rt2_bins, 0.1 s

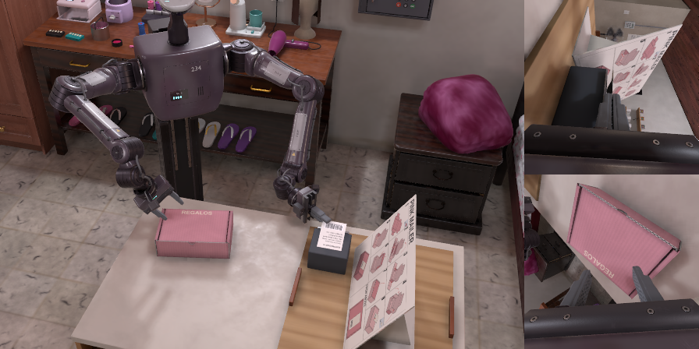R 564 -185 158, -9 52 -85, 15 -83 -53, 60. L 725 276 94, 95 30 -1, 1 0 100, 0. Base. Camera 1985 -447 1450, -72 29 -63, 36 93 1

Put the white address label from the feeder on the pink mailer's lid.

0 128 128 128 128 128 128 117 126 127 140 126 134 128 254 128 128 128
